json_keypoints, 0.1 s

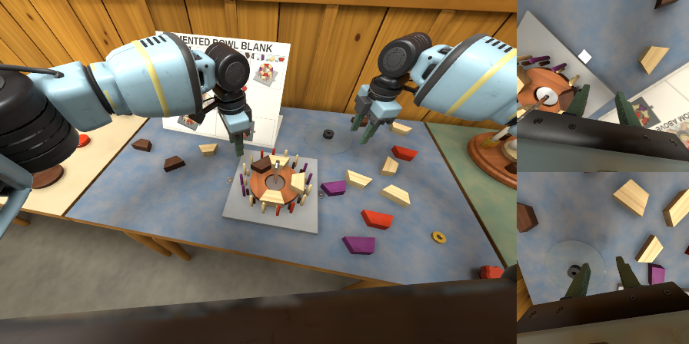R 606 -332 91, 0 0 -100, -100 -7 0, 47. L 587 31 85, 0 0 -100, 95 33 0, 47. Base. Head -4 53. Camera 207 -5 455, 60 -4 -80, -7 -100 0
{"right": {"points": [605.4, -332.0, 210.5, 639.3, -329.7, 90.7, 572.4, -334.4, 90.4]}, "left": {"points": [587.5, 30.5, 205.2, 618.9, 41.9, 85.2, 555.5, 20.1, 85.3]}, "base": [0.0, 0.0, 0.000], "head": [-0.070, 0.921]}

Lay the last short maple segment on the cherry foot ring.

{"right": {"points": [605.5, -331.9, 211.1, 639.4, -329.6, 91.3, 572.6, -334.2, 91.0]}, "left": {"points": [616.7, 77.4, 195.2, 649.4, 85.6, 75.3, 583.7, 72.3, 75.2]}, "head": [-0.067, 0.919]}
